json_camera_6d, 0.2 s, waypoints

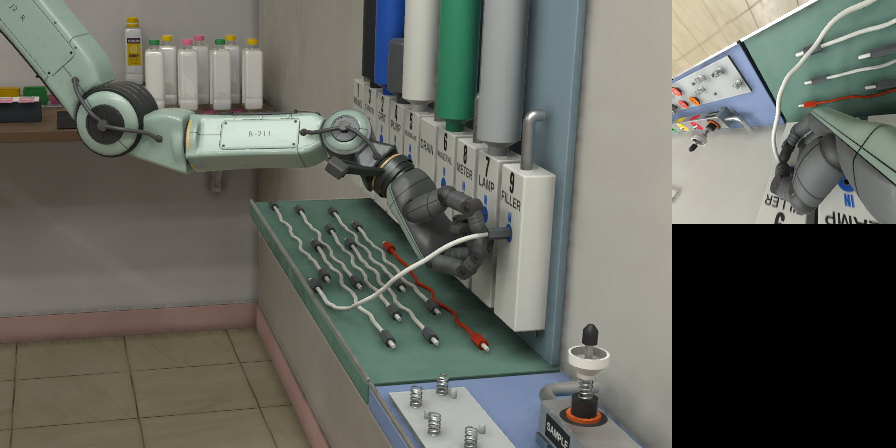R 198 17 1435, 74 6 -67, 18 95 27, 0, tips 24 42 128, 27 61 129, 8 53 80, -13 50 71. Camera 552, 2 -96 -26
{"arm": {"position": [0.198, 0.017, 1.435], "rotation": [-0.651, 0.318, -0.689, 0.176, 0.946, 0.271], "gripper": 0.000, "thumb": [0.024, 0.042, 0.128], "index": [0.027, 0.061, 0.129], "middle": [0.008, 0.053, 0.080], "ring": [-0.013, 0.050, 0.071]}}

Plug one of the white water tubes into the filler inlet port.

{"arm": {"position": [0.198, 0.015, 1.435], "rotation": [-0.652, 0.316, -0.689, 0.175, 0.947, 0.269], "gripper": 0.008, "thumb": [0.022, 0.037, 0.129], "index": [0.024, 0.076, 0.131], "middle": [0.008, 0.053, 0.088], "ring": [-0.013, 0.048, 0.079]}}
